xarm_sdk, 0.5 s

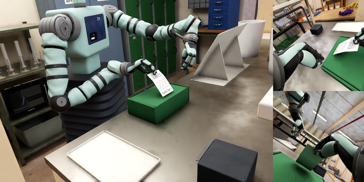R 413 -154 161, 86 -13 -49, 46 -23 86, 0, tips 13 35 104, 17 44 104, 4 44 106. L 528 -85 163, -36 -19 -91, -59 81 7, 0, tips 11 -36 102, 19 -41 105, 3 -42 105. Base. Camera 666 -988 456, -35 85 -39, 94 34 -9
right.set_servo_cartesian([412.9, -154.3, 160.9, 119.9, -8.0, 77.2])
right.set_gripper_position(0)
right.move_thumb(12.6, 35.1, 103.7)
right.move_index(17.4, 43.8, 104.3)
right.move_middle(4.0, 44.1, 105.6)
left.set_servo_cartesian([528.3, -85.4, 163.0, 175.5, -23.8, -142.1])
left.set_gripper_position(0)
left.move_thumb(10.5, -35.9, 101.8)
left.move_index(18.8, -41.0, 105.2)
left.move_middle(3.3, -41.6, 104.9)
base.move(0.0, 0.0, 0.0)

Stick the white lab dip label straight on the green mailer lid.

right.set_servo_cartesian([416.6, -155.3, 158.9, 120.7, -8.0, 77.1])
right.move_thumb(13.6, 42.4, 101.0)
right.move_index(16.9, 37.3, 101.5)
right.move_middle(4.1, 40.4, 103.8)
left.set_servo_cartesian([515.8, -114.6, 155.9, 174.5, -23.2, -141.7])
left.move_thumb(10.1, -36.9, 102.0)
left.move_index(18.7, -40.4, 105.0)
left.move_middle(3.7, -40.8, 104.3)
